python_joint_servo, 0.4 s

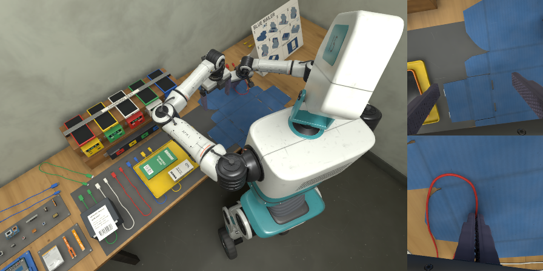R joints 77 15 -93 61 -116 65 -125, 656 -104 20, 37 -1 -93, 4 100 0, 3. L joints 82 25 -75 90 -96 98 81, 492 84 158, 2 -7 -100, 30 -95 7, 128. Torso joints 386. Base. Camera -178 415 1049, 49 -19 -85, -38 -93 -1
right.servo_j([1.345, 0.265, -1.618, 1.073, -2.031, 1.139, -2.175])
right.gripper.move(0.003)
left.servo_j([1.434, 0.437, -1.302, 1.572, -1.683, 1.712, 1.412])
left.gripper.move(0.128)
torso.move(0.386)
base.move(0.000, 0.000, 0.000)

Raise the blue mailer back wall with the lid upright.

right.servo_j([1.373, 0.307, -1.618, 1.074, -2.011, 1.139, -2.276])
right.gripper.move(0.005)
